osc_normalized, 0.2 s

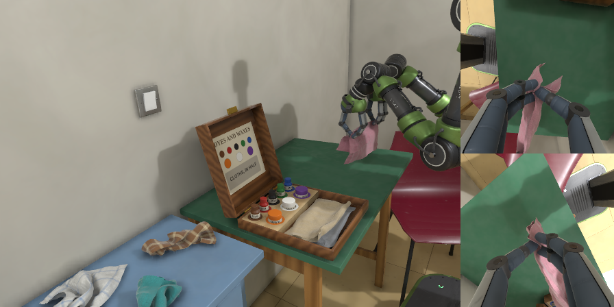R 461 -97 969, 0 0 -100, -94 34 0, 0, tips 0 -7 145, 12 5 147, -12 4 146. L 461 99 966, 0 0 -100, 99 16 0, 0, tips 0 5 142, 12 -7 145, -12 -8 145. Base. Camera -84 1207 1357, 70 -62 -34, -68 -72 -10

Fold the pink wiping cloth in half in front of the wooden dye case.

[-0.009, 0.002, 0.003, 0.000, 0.000, 0.000, 1.00, 0.000, 0.000, 0.000, 0.000, 0.000, 0.000, 0.000, 0.000, 0.000, -0.010, 0.004, 0.000, 0.000, 0.000, 0.000, 1.00, 0.000, 0.000, 0.000, 0.000, 0.000, 0.000, 0.000, 0.000, 0.000, 0.000, 0.000, 0.000]
